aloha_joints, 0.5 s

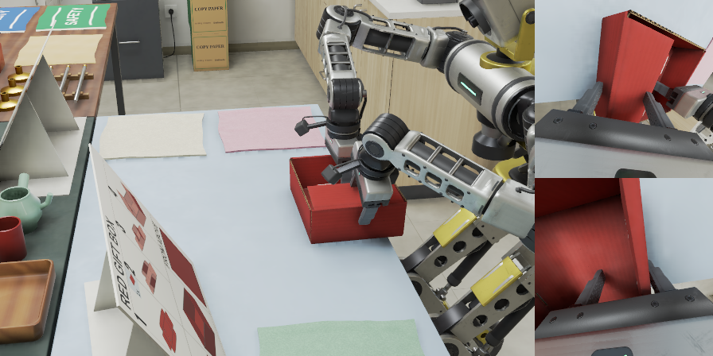R joints 105 8 -103 94 -75 78 -97, 392 37 14, 0 1 -100, 0 -100 -1, 69. L joints 73 66 -60 111 -70 85 -135, 399 204 74, 0 -50 -86, -1 -86 50, 72. Torso joints 228. Base. Camera 753 1302 739, -14 -87 -48, -99 16 -1
[1.282, 1.144, -1.040, 1.944, -1.216, 1.482, -2.348, 0.65, 1.837, 0.134, -1.800, 1.635, -1.313, 1.360, -1.701, 0.63, 0.228, 0.000, 0.000, 0.000]

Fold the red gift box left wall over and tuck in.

[1.287, 1.121, -1.060, 1.944, -1.255, 1.503, -2.332, 0.61, 1.827, 0.117, -1.816, 1.622, -1.317, 1.365, -1.699, 0.64, 0.227, 0.000, 0.000, 0.000]
